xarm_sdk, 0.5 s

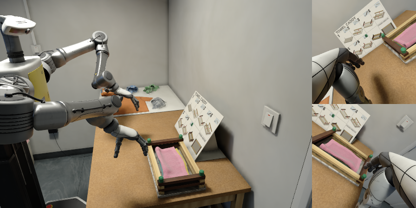R 521 -319 222, 1 0 -100, 100 -1 1, 104, tips 9 -10 133, 25 112 135, 7 113 136, -11 113 131. L 541 126 223, 1 0 -100, -100 0 -1, 104, tips 9 10 133, 25 -112 135, 7 -113 135, -12 -113 132. Base. Camera 492 -1099 771, 17 90 -39, 98 -20 -2
right.set_servo_cartesian([520.6, -318.9, 222.3, 179.6, -0.1, 89.6])
right.set_gripper_position(850)
right.move_thumb(8.8, -10.0, 133.1)
right.move_index(24.9, 112.3, 134.7)
right.move_middle(6.6, 112.7, 135.5)
right.move_ring(-11.3, 113.5, 131.1)
left.set_servo_cartesian([541.3, 126.3, 222.9, -179.2, -0.1, -90.0])
left.set_gripper_position(850)
left.move_thumb(8.8, 10.1, 132.8)
left.move_index(24.6, -112.1, 134.6)
left.move_middle(6.7, -112.5, 135.1)
left.move_ring(-11.7, -113.2, 131.6)
base.move(0.0, 0.0, 0.0)

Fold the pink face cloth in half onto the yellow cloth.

right.set_servo_cartesian([518.6, -319.7, 222.8, 179.8, -0.4, 89.5])
right.move_thumb(8.8, -9.6, 133.2)
right.move_index(24.8, 112.1, 135.1)
right.move_middle(6.5, 112.1, 135.5)
right.move_ring(-11.2, 112.6, 131.3)
left.set_servo_cartesian([539.5, 130.1, 223.0, -179.7, 0.1, -90.0])
left.move_thumb(8.7, 10.0, 132.8)
left.move_index(24.5, -112.3, 134.6)
left.move_ring(-11.6, -112.6, 131.5)
base.move(0.0, 0.1, 0.0)
